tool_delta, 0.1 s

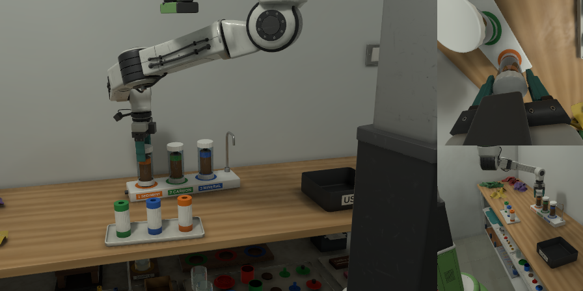R -265 461 1462, 0 100 0, -10 0 -100, 67. Base. Camera 613, 0 28 96, 100 2 0

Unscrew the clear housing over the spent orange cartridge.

R501499499500500544500 B500500500
